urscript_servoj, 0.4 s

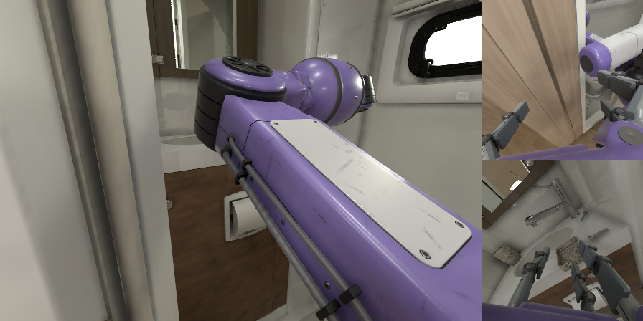R joints 157 25 98 91 137 87 -37, 786 -479 75, 95 6 -30, -19 -66 -73, 52. L joints 55 91 82 127 -43 97 29, 307 226 132, 55 -70 -45, -78 -62 0, 128. Torso joints 176. Camera 260 -45 128, 84 -47 -26, -48 -88 0
servoj([2.7440, 0.4291, 1.7092, 1.5936, 2.3878, 1.5210, -0.6467]) # right
rq_move(152) # right
servoj([0.9636, 1.5852, 1.4328, 2.2188, -0.7520, 1.6930, 0.5137]) # left
rq_move(0) # left
set_torso([0.176])

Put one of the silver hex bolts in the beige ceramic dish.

servoj([2.8005, 0.4817, 1.9797, 1.7306, 2.5658, 1.5232, -0.4351]) # right
